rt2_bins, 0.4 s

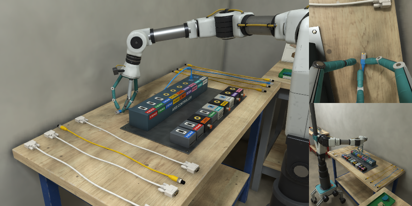R 707 -92 26, 17 16 -97, 77 -64 3, 23, tips 0 -18 199, 16 9 200, -16 9 200. Base. Camera -15 709 532, 52 -75 -41, -82 -57 0

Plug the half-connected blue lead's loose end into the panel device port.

0 125 123 140 141 158 79 221 128 128 128 128 128 128 128 128 128 128 128 128
